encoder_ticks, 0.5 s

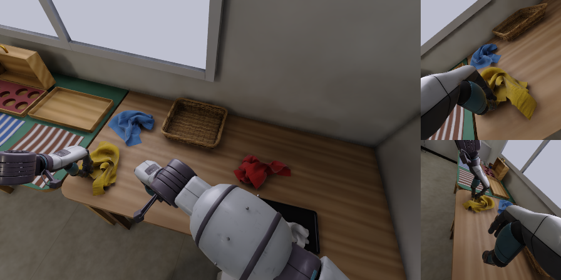R joints 114 39 -97 118 72 -47 16, 604 50 123, 0 -1 -100, 37 93 -1, 50, tips 21 23 153, 30 93 155, 6 93 154. L joints 83 80 -81 132 30 -62 78, 562 352 32, -1 0 -100, -99 -17 1, 0, tips 22 -48 154, 31 -66 156, 6 -64 155. Torso joints 410. Base. Camera 440 -192 777, 54 22 -81, 46 -89 7
3346,2495,939,3392,2866,1516,2225,50,21,23,153,30,93,155,6,93,154,2991,2963,1129,3551,2388,1341,2938,0,22,-48,154,31,-66,156,6,-64,155,410,0,0,2048

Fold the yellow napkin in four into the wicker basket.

3346,2495,939,3392,2866,1516,2225,50,21,23,153,30,94,155,6,93,154,3003,2974,1145,3565,2417,1328,2922,0,23,-66,148,30,-53,151,6,-58,152,410,0,0,2048
